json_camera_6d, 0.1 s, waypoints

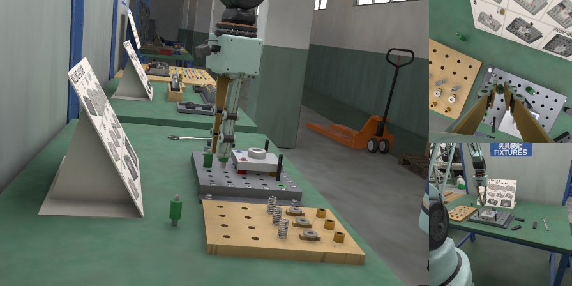R 15 5 1128, -12 97 21, -34 -24 91, 20. Camera 351, 10 -97 -22
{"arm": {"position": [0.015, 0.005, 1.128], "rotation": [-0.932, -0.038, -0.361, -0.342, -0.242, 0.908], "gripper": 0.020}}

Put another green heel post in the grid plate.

{"arm": {"position": [0.056, 0.007, 1.129], "rotation": [-0.873, 0.016, -0.487, -0.477, -0.237, 0.846], "gripper": 0.017}}
